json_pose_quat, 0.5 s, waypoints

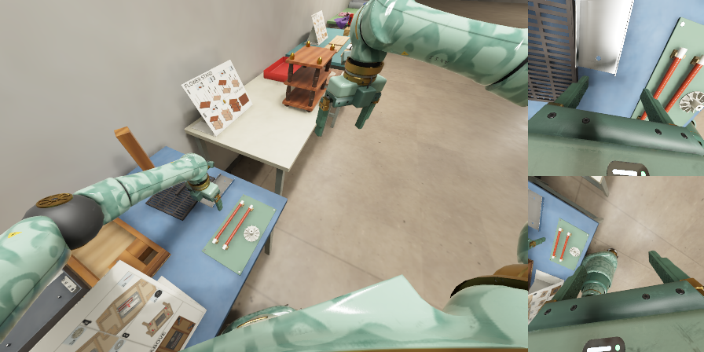R 475 -316 391, 0 0 -100, 0 -100 0, 110. L 556 93 60, 0 0 -100, -66 -75 0, 92. Base. Head -15 50. Camera 144 -20 662, 62 -17 -77, -26 -97 0
{"right": {"position": [0.475, -0.316, 0.391], "rotation": [0.001, 1.000, 0.000, 0.002], "gripper": 0.110}, "left": {"position": [0.556, 0.093, 0.060], "rotation": [0.002, 0.935, -0.355, 0.001], "gripper": 0.092}, "base": [0.000, 0.000, 0.000], "head": [-0.263, 0.871]}

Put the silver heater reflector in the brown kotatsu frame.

{"left": {"position": [0.557, 0.093, 0.098], "rotation": [0.003, 0.935, -0.355, 0.002]}}
